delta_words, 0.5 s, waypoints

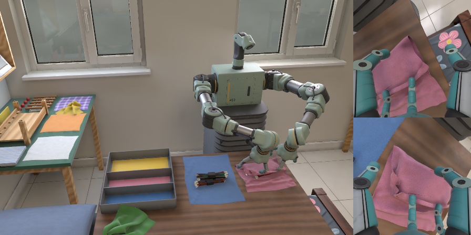R 376 919 1217, -6 90 43, 99 0 13, 106, tips 0 -81 146, 52 30 147, -37 22 146. L 510 921 1240, -6 90 43, 99 0 13, 108, tips 0 81 146, 52 -30 147, -38 -23 147. Base. Camera 973, -1 47 88, 100 2 0

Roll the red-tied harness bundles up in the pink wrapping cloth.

R down 4 near 5 tipaway 0 open 8t500500501i500500500m487502501 L right 1 down 3 near 5 tipaway 0 open 1t500500500i500500500m500500500 B500500500
